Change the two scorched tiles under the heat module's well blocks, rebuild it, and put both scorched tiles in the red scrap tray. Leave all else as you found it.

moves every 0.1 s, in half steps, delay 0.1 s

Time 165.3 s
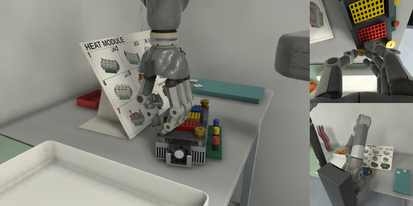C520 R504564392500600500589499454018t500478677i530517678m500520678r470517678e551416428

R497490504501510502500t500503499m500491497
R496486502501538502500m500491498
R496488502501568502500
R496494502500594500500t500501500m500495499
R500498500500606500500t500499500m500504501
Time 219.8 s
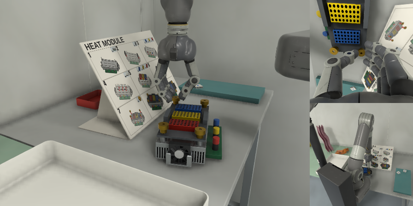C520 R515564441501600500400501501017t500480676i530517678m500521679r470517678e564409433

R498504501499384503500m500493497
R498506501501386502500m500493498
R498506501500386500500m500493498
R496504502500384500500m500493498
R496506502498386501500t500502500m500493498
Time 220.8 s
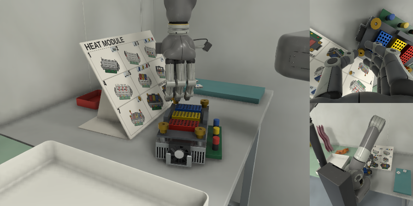C520 R515563441500600501515501401016t500479676i530517678m500518678r470517678e573413446

R499488503
Rt500501500m500498499
Rt500499500m500501500
Rm500505502
Rm500505502
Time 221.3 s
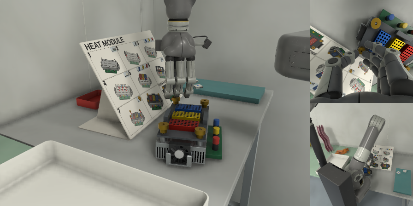C520 R515561441500600501516501401008t500481676i530517678m500513676r470517678e574413446

R504492498500514500500
R510482497500534500500
R518482495500558500500m500501500e515480481
R524490495498580501500e510480475
R526496494498594501500e501480466
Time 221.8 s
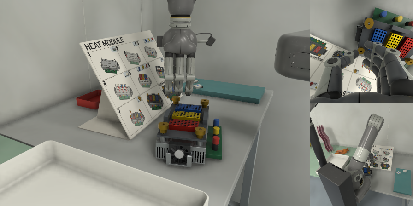C520 R518558441500600501482500402013t500480676i530517678m500517678r470517678e576408441

R528498493499598498500
R529500492499600498500
R529500495500600500500
R530500494500600500500
R529500492500600500500
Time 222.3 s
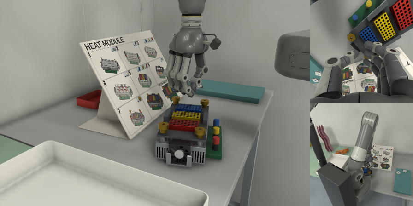C520 R526558439500600500410500457014t500480676i530517678m500517678r470517678e575403431

R528500493500598500500
R528500493500598500500
R529500495500598500500
R528500493500594500500
R522506495500576500500
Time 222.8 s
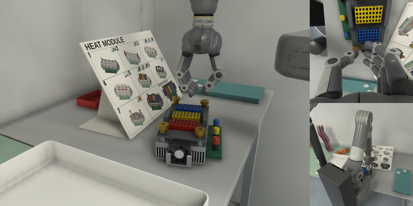C520 R534558437500600500412500548014t500480676i530517678m500517678r470517678e575400422

R516514496500554500500
R508514498500530500500
hold
hold
hold
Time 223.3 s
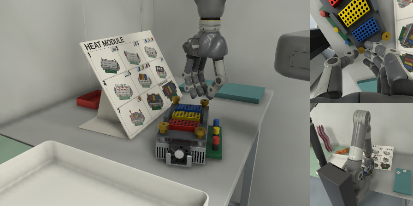C520 R536560436500600500435500576014t500480676i530517678m500517678r470517678e573400421

hold
hold
hold
R500510500
R501520502
R501522502
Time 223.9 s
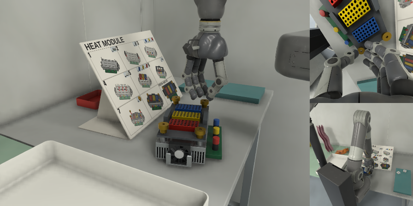C520 R537563436500600500434500575014t500480676i530517678m500517678r470517678e571402422

R500516500
R500508500500502500500
hold
Rm500500501
hold
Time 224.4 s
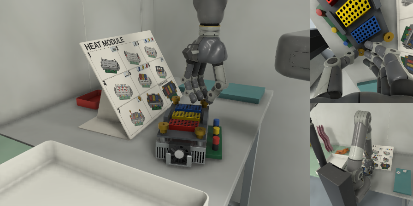C520 R537564437500600500435500576014t500481675i530517678m500517678r470517678e569403423

R500506500500492500500t500499501
R500506500500452500500
R500506500500410500500m500501501
R500506500500392500500
R501506502500388500500
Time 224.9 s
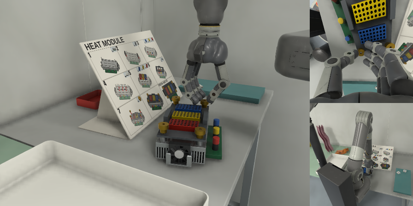C520 R536564436500600500404500529015t500480676i530517678m500518679r470517678e571403427

R501506502500386500500
R501506502500386500500m500499500
R499506503500386500500
R498504501500386500500
R498504501500388500500t500500501m500498499
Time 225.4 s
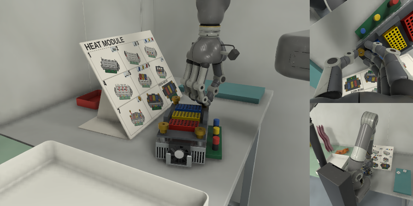C520 R537564436500600500429500430016t500480676i530517678m500519679r470517678e577405435

R498506501500388500500
R499504503500386500500e523516540
R499504503500386500500
R498504501500390500500t500501500
R500504500500396500500m500497499
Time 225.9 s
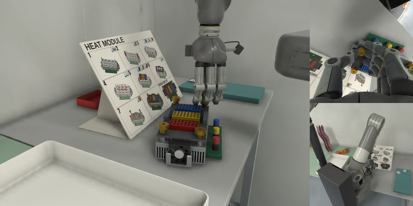C520 R537564436500600500526500404017t500479677i530517678m500519678r470517678e582408444

R500500500500432500500t500502499m500496499
R500496500500478500500
R500492500500516500500
R501486502500544500500t500502499m500495499
R501490502500572500500
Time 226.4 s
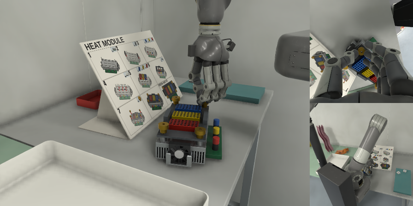C520 R537563436500600500539500408013t500480676i530517678m500516677r470517678e585407444

R500496500500596500500m500500501
R497500499500608500500t500499500m500502501
R500500500500610500500
R500500500500608500500m500502500
R500500500500608500500
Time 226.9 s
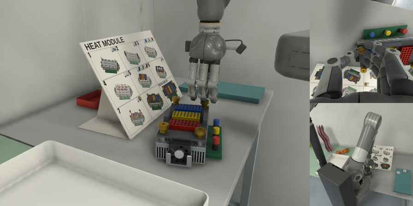C520 R537562437500600500445500417014t500480676i530517678m500517678r470517678e580404436

R500500500500610500500
R500500500500610500500t500501500
R500498500500608500500
R500500500500608500500
R500500500500610500500
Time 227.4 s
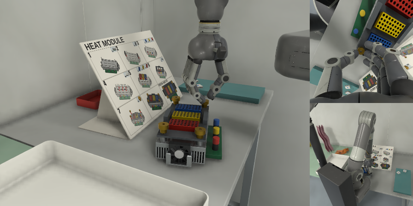C520 R536562436500600500400500507014t500480676i530517678m500518678r470517678e575402428

R500500500500610500500
R500500500500608500500
R500500500500608500500
R500500500500608500500
R502500499500608500500
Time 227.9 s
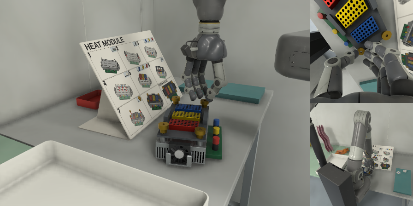C520 R536562436500600500457500590014t500481676i530517678m500518678r470517678e570402421

R502500499500608500500
R500500500502608499500
R500500500502608499500
R500500500500610500500e489500479
R501500502500610500500
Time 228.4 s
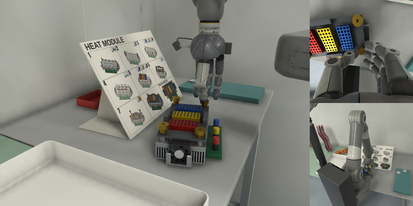C520 R536562436500600500557500582014t500481676i530517678m500518678r470517678e566402414

R501498502500608500500
R499500498500608500500
R499500498502608499500
R500500500502608499500
R500500500500608500500
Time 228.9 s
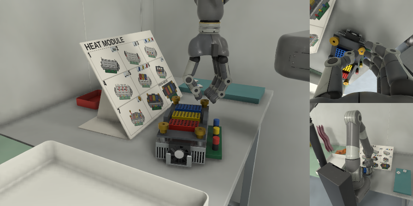C520 R536562436500600500600500492014t500481676i530517678m500518678r470517678e561402406

R502500499500608500500e481504476
R501500502500608500500
R500502500500608500500
R500502500500604500500
R500508500500566500500
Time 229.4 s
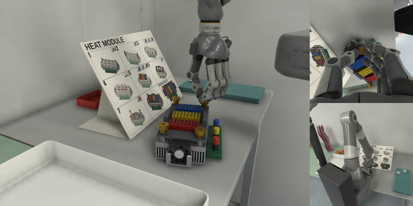C520 R536562437499600500544500410014t500481676i530517678m500518678r470517678e556404398

R502518499500524500500
R501516502
hold
Rt500499500
hold
R500506500501494497500m500500501
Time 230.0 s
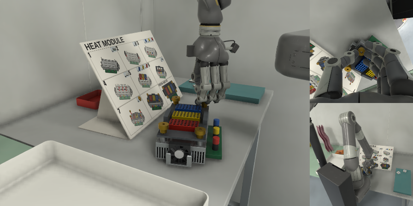C520 R537564436499600500534500406014t500481676i530517678m500518677r470517678e553406398

R500506500502456499500
R500506500500410500500m500500502
R501504502500388500500m500500502
R501504502500384500500
R499504503500384500500
